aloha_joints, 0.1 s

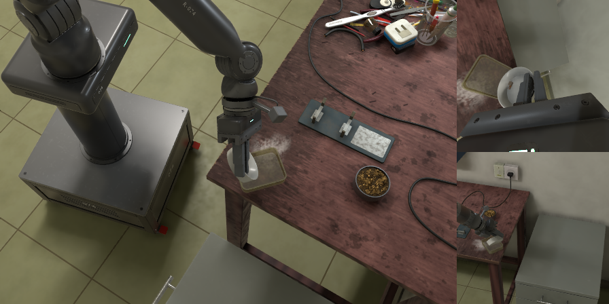R joints 23 24 14 114 -73 44 -127, 594 -237 104, 23 -64 -73, -21 -77 61, 8. Camera 686 -593 928, -14 42 -90, 95 30 -1
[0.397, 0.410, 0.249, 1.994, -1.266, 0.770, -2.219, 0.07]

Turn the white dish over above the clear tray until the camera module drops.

[0.350, 0.466, 0.251, 1.928, -1.243, 0.920, -2.336, 0.05]
